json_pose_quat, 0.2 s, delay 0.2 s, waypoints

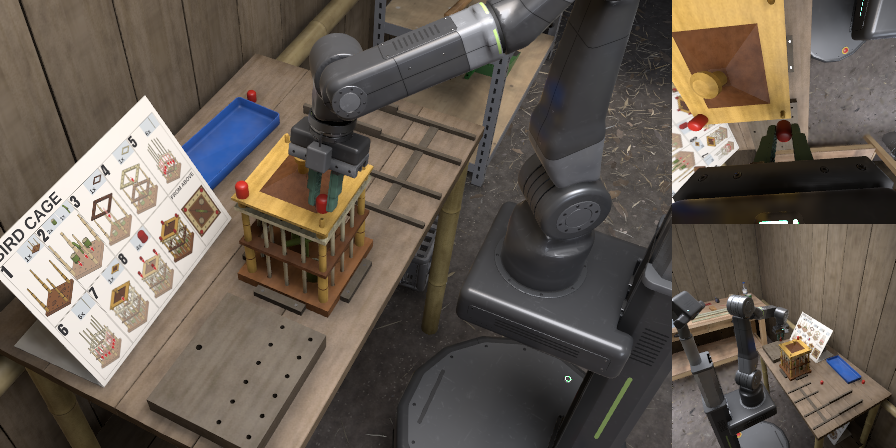R 386 224 244, 1 21 -98, -100 0 -1, 20. Base. Camera 10 929 1081, 30 -60 -75, -89 -45 0
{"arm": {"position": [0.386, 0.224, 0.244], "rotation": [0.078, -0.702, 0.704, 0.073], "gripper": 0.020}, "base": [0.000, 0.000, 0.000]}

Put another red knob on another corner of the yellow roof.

{"arm": {"position": [0.386, 0.224, 0.238], "rotation": [0.074, -0.702, 0.705, 0.074], "gripper": 0.000}, "base": [0.000, 0.000, -0.001]}
